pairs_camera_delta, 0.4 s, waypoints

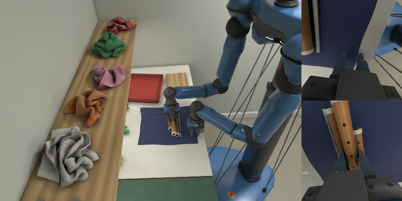R 141 120 1402, 14 73 67, -99 9 10, 34. L 266 201 1334, 8 73 68, 100 -5 -6, 28. Base. Camera 1855, -8 -73 -68

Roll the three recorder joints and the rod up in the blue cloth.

R: position x=+0 y=-3 z=-2 | L: position x=+0 y=+0 z=+0
